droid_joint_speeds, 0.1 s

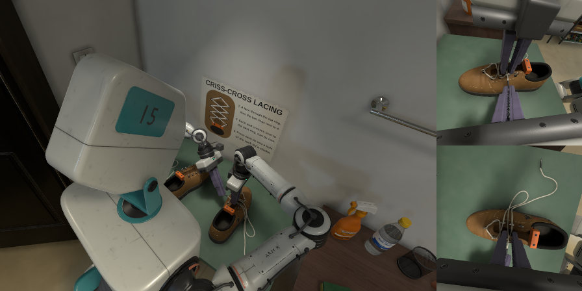R joints 101 17 -100 94 -79 83 -26, 442 -33 107, 0 0 -100, -98 -20 0, 12. L joints 98 44 -110 104 -51 45 146, 430 31 99, -9 -67 -73, -94 -19 29, 3. Torso joints 300. Base. Camera -52 -315 924, 56 46 -68, 70 -71 9

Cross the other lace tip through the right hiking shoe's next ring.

[0.06, 0.26, 0.10, 0.13, 0.10, 0.03, -0.12, 0.90, 0.23, 0.28, 0.08, 0.13, 0.11, 0.30, 0.01, 1.00, 0.001, 0.000, 0.000, 0.00]
